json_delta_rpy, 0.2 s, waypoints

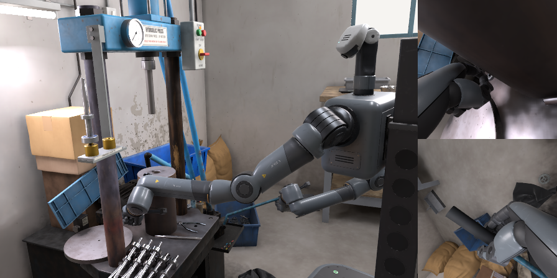R 431 -154 513, 79 -61 0, -12 -16 -98, 17, tips 17 30 124, 25 63 125, 6 64 125, -14 64 121. L 676 520 545, 26 11 -96, -86 47 -18, 0, tips 35 -77 95, 30 -110 121, 6 -40 64, -13 -38 59. Base. Camera -315 1150 1168, 66 -71 -24, -74 -67 -4

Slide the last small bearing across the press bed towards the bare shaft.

{"right": {"position": {"x": -0.1, "y": 0.0, "z": 0.0}, "thumb": {"thumb_x": 0.1, "thumb_y": -0.2, "thumb_z": 0.0}, "index": {"index_x": -0.5, "index_y": 0.3, "index_z": 0.0}, "middle": {"middle_x": 0.0, "middle_y": 0.2, "middle_z": -0.3}, "ring": {"ring_x": 0.1, "ring_y": 0.2, "ring_z": 0.0}}, "left": {"position": {"x": 5.5, "y": -0.5, "z": -1.6}, "rotation": {"roll": 0.5, "pitch": -1.5, "yaw": -1.2}, "thumb": {"thumb_x": 0.1, "thumb_y": -0.4, "thumb_z": -0.1}, "index": {"index_x": -0.2, "index_y": -0.1, "index_z": 0.0}, "middle": {"middle_x": 0.0, "middle_y": 0.0, "middle_z": -0.1}, "ring": {"ring_x": 0.2, "ring_y": 0.2, "ring_z": 0.5}}}
